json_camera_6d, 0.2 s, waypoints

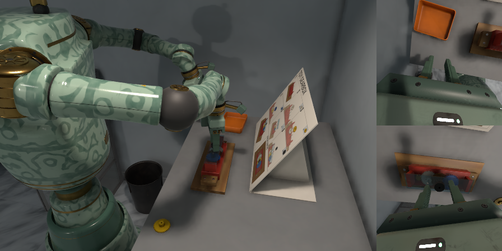R 90 60 922, 5 86 51, 7 50 -86, 45. L 61 -100 1127, 39 77 50, -28 62 -73, 28. Base. Camera 623, -6 -86 -51
{"right": {"position": [0.090, 0.060, 0.922], "rotation": [0.996, -0.082, 0.038, 0.074, 0.504, -0.860], "gripper": 0.045}, "left": {"position": [0.061, -0.100, 1.127], "rotation": [0.879, -0.141, -0.456, -0.282, 0.619, -0.733], "gripper": 0.028}, "base": [0.000, 0.000, 0.000]}

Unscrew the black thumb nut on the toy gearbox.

{"right": {"position": [0.090, 0.061, 0.922], "rotation": [0.921, 0.157, -0.356, -0.386, 0.488, -0.783], "gripper": 0.045}, "left": {"position": [0.061, -0.099, 1.127], "rotation": [0.879, -0.141, -0.456, -0.282, 0.619, -0.733], "gripper": 0.028}, "base": [0.000, 0.000, 0.000]}
